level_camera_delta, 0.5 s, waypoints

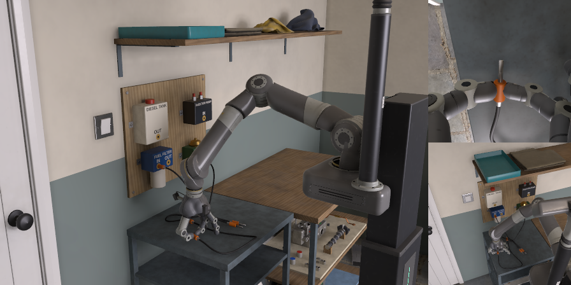R -86 773 1520, -4 100 8, 68 -4 74, 7, tips 0 -16 157, 30 94 176, 0 15 160, -30 94 176. Camera 1600, 0 26 97, 100 1 0

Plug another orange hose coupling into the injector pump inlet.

R500507500503502496493t500509493i500498501m500488494r500498501
